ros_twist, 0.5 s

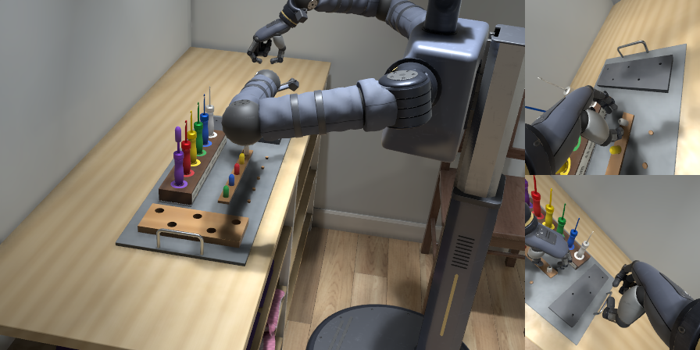R 539 -187 227, 0 0 -100, 92 40 0, 11, tips 17 28 106, 18 66 108, 6 44 74, -10 40 66, -21 39 59. L 518 -17 73, -1 0 -100, -83 56 1, 36, tips 15 -22 125, 23 -72 125, 6 -73 125, -10 -40 66, -22 -39 59. Base. Camera -101 1437 854, 32 -81 -50, -92 -39 5

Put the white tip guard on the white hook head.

right_twist: {linear: {x: 0.000, y: 0.000, z: 0.000}, angular: {x: 0.00, y: 0.00, z: 0.00}}
right_gripper: {position: 0.012}
right_thumb: {thumb_x: 0.000, thumb_y: 0.000, thumb_z: 0.000}
right_index: {index_x: 0.000, index_y: 0.000, index_z: 0.000}
right_middle: {middle_x: 0.000, middle_y: 0.000, middle_z: 0.000}
right_ring: {ring_x: 0.000, ring_y: 0.000, ring_z: 0.000}
right_little: {little_x: 0.000, little_y: 0.000, little_z: 0.000}
left_twist: {linear: {x: -0.002, y: -0.001, z: -0.027}, angular: {x: 0.00, y: -0.02, z: 0.01}}
left_gripper: {position: 0.030}
left_thumb: {thumb_x: 0.000, thumb_y: -0.008, thumb_z: 0.000}
left_index: {index_x: 0.000, index_y: 0.007, index_z: 0.000}
left_middle: {middle_x: 0.000, middle_y: 0.006, middle_z: 0.000}
left_ring: {ring_x: 0.000, ring_y: 0.000, ring_z: 0.000}
left_little: {little_x: 0.000, little_y: 0.000, little_z: 0.000}
cmd_vel: {linear: {x: 0.000, y: 0.000}, angular: {z: 0.000}}
